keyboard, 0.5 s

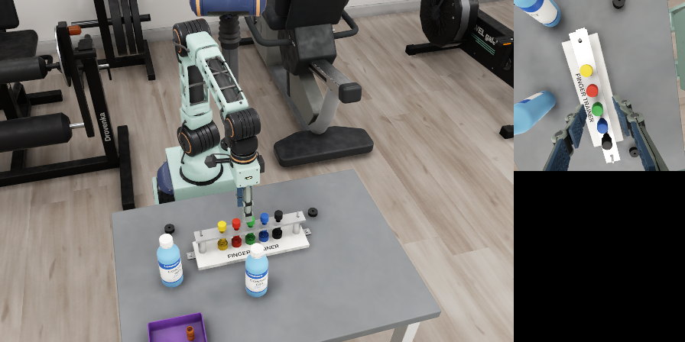R -25 990 950, 0 100 0, -27 0 96, 50. Base. Camera 2034, 1 67 74, 100 -1 0

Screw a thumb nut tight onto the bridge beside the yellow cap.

> a26 r2 w5 q2
